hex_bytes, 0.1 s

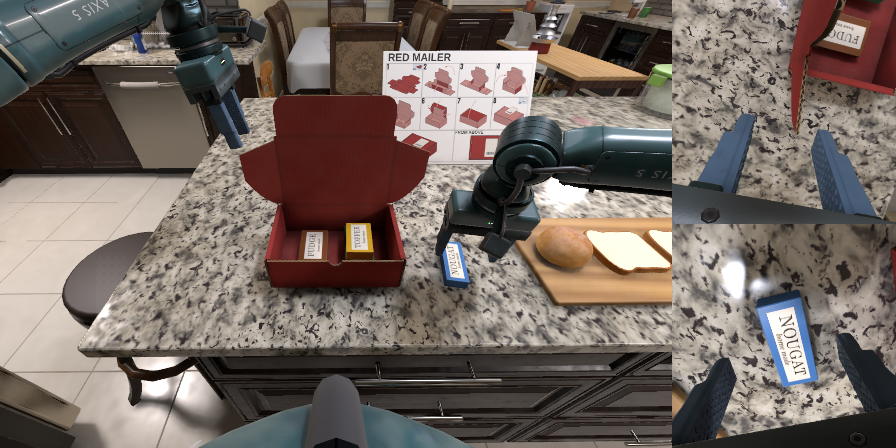R 223 361 333, 3 98 17, -99 0 17, 77. L -167 211 465, 20 98 0, 1 0 -100, 45. Base. Head 0 42. Camera 1350, 0 67 74, 100 0 0

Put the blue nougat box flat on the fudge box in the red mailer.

7D080089D8027F580F61980080080080080080097F800800800800800
